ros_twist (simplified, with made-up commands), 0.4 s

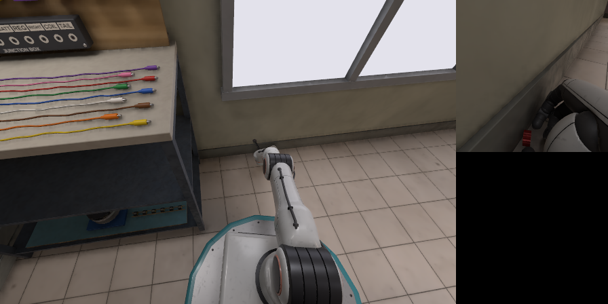R 873 -39 4, 47 21 -86, 45 -89 2, 18, tips 24 39 154, 24 95 156, 9 62 105, -14 57 94, -30 56 85. Base. Head 5 52. Camera 17 163 1088, 61 5 -79, 9 -100 0

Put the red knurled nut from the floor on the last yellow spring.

twist: {linear: {x: 0.004, y: 0.001, z: -0.016}, angular: {x: 0.00, y: 0.00, z: 0.00}}
gripper: {position: 0.019}
thumb: {thumb_x: 0.000, thumb_y: 0.000, thumb_z: 0.000}
index: {index_x: 0.000, index_y: 0.000, index_z: 0.000}
middle: {middle_x: 0.000, middle_y: 0.000, middle_z: 0.000}
ring: {ring_x: 0.000, ring_y: 0.000, ring_z: 0.000}
little: {little_x: 0.000, little_y: 0.000, little_z: 0.000}
cmd_vel: {linear: {x: 0.000, y: 0.000}, angular: {z: 0.000}}
head: {pan: 0.00, tilt: 0.00}
